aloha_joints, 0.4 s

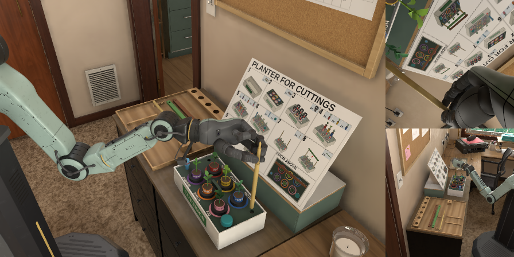R joints 91 22 104 -13 -36 -81, -12 -734 1041, -72 -69 1, 69 -72 -3, 4, tips 20 45 148, 30 68 150, 9 67 150, -14 52 67. Torso joints 546. Base. Camera -651 -656 1604, 79 10 -60, 11 -99 -2
[1.594, 0.377, 1.808, -0.229, -0.635, -1.409, 0.03, 0.020, 0.045, 0.148, 0.030, 0.068, 0.150, 0.009, 0.067, 0.150, -0.014, 0.052, 0.067, 0.546, 0.000, 0.000, 0.000]

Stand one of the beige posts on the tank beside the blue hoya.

[1.596, 0.353, 1.783, -0.247, -0.575, -1.388, 0.00, 0.021, 0.058, 0.144, 0.029, 0.062, 0.148, 0.008, 0.061, 0.147, -0.014, 0.052, 0.067, 0.546, 0.000, 0.000, 0.000]
